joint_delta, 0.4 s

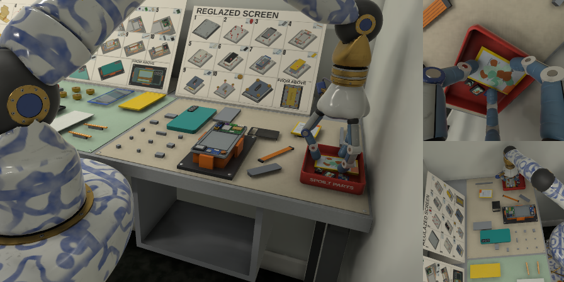R joints 8 49 -47 85 37 62 17, 480 -329 24, -1 -3 -100, 20 -98 3, 53, tips 0 -32 145, 32 16 146, -33 16 146. Torso joints 434. Base. Camera -152 -419 324, 78 46 -42, 52 -85 3

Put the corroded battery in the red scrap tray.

R500501500498498503501510t500494501i504505501m498504500 B500500500
